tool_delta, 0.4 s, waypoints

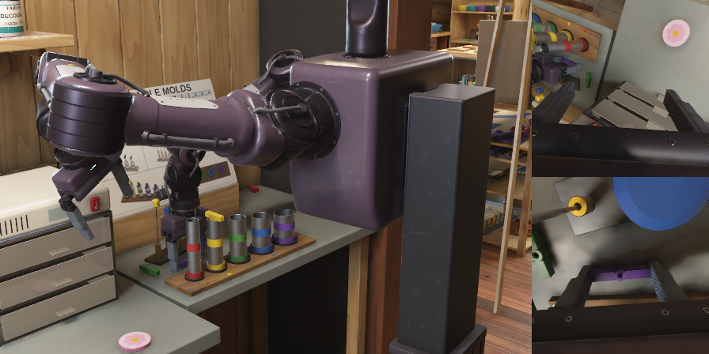R -189 640 1439, 0 100 0, 66 0 75, 69. L -296 415 1159, 24 91 33, -47 41 -78, 110. Base. Camera 654, 0 29 96, 100 1 0

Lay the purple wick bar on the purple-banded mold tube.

R516518418500500536490 L500500500 B500500500
